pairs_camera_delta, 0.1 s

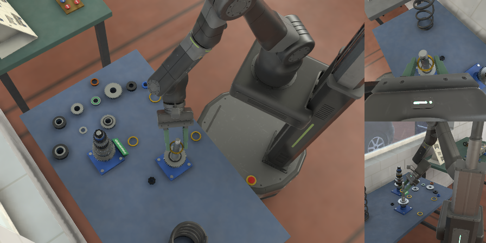R -18 78 1301, 4 93 36, -99 9 -12, 46. Base. Camera 1397, 7 -41 -91

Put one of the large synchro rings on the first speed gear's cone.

position x=-3 y=+16 z=+36 rotation rx=+0.0 ry=+0.0 rz=+0.1 grip=-15 | base forward=+0 left=+0 turn_left=+0.0
